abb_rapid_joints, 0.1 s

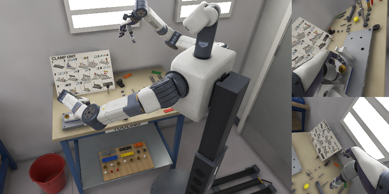R joints 79 15 -43 96 41 -115 49, 592 -73 462, 0 0 -100, 100 0 0, 96, tips 15 -12 123, 21 106 124, 4 106 125, -13 107 122, -28 104 102. L joints 53 35 -55 48 98 -68 -78, 634 273 59, 0 -2 -100, -27 96 -2, 4, tips 1 -33 124, 30 -59 126, 7 -44 69, -10 -42 62, -22 -40 56. Torso joints 836. Base. Camera -319 777 1015, 51 -58 -63, -74 -67 2
T_ROB_R: MoveAbsJ [78.6,15.4,-42.8,96.2,41.3,-115.3,48.8], vmax, fine, tool0;
T_ROB_R: g_MoveTo 96.0;
T_ROB_R: Set_thumb [14.9,-12.0,123.1];
T_ROB_R: Set_index [21.1,105.6,124.2];
T_ROB_R: Set_middle [3.9,106.3,125.3];
T_ROB_R: Set_ring [-12.5,106.7,121.6];
T_ROB_R: Set_little [-28.1,104.4,102.2];
T_ROB_L: MoveAbsJ [53.2,34.5,-54.6,48.3,98.0,-67.8,-78.3], vmax, fine, tool0;
T_ROB_L: g_MoveTo 4.1;
T_ROB_L: Set_thumb [0.9,-32.7,124.1];
T_ROB_L: Set_index [30.3,-59.1,125.8];
T_ROB_L: Set_middle [6.7,-44.4,69.5];
T_ROB_L: Set_ring [-10.1,-41.9,61.6];
T_ROB_L: Set_little [-21.7,-40.4,56.0];
Set_torso [836.0];
Set_base [0.0,0.0,0.0];

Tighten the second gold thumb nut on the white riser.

T_ROB_L: MoveAbsJ [53.2,34.4,-54.6,48.1,98.0,-67.8,-78.4], vmax, fine, tool0;
T_ROB_L: g_MoveTo 6.6;
T_ROB_L: Set_thumb [-2.7,-31.1,124.1];
T_ROB_L: Set_index [33.3,-61.1,125.8];
T_ROB_L: Set_middle [6.6,-44.6,68.9];
T_ROB_L: Set_little [-21.0,-40.5,55.2];
Set_base [0.0,-0.1,0.0];
